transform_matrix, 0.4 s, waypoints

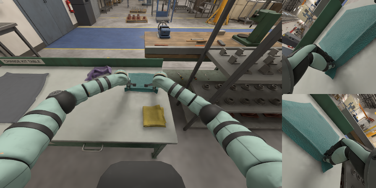R 650 -100 229, 2 0 -100, 100 -7 2, 0, tips 12 30 105, 18 42 105, 4 41 105. L 664 96 230, 2 0 -100, -100 7 -2, 0, tips 12 -29 104, 18 -41 105, 4 -40 105. Base. Head 0 42. Camera 144 0 751, 65 0 -76, 0 -100 0
right matrix: 0.073 0.997 0.020 0.650 0.997 -0.073 -0.005 -0.100 -0.003 0.021 -1.000 0.229; gripper: 0.000; thumb: 0.012 0.030 0.105; index: 0.018 0.042 0.105; middle: 0.004 0.041 0.105
left matrix: -0.073 -0.997 0.023 0.664 -0.997 0.073 -0.001 0.096 0.000 -0.023 -1.000 0.230; gripper: 0.000; thumb: 0.012 -0.029 0.104; index: 0.018 -0.041 0.105; middle: 0.004 -0.040 0.105
base: 0.000 0.000 0.000
head: 0.001 0.731

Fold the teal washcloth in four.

right matrix: 0.022 1.000 0.001 0.621 1.000 -0.022 0.000 -0.101 0.000 0.001 -1.000 0.265; thumb: 0.018 0.070 0.081; index: 0.015 0.015 0.089; middle: 0.004 0.029 0.097
left matrix: -0.024 -1.000 0.001 0.626 -1.000 0.024 -0.001 0.097 0.000 -0.001 -1.000 0.267; thumb: 0.018 -0.068 0.082; index: 0.014 -0.014 0.088; middle: 0.005 -0.026 0.096
head: -0.002 0.731
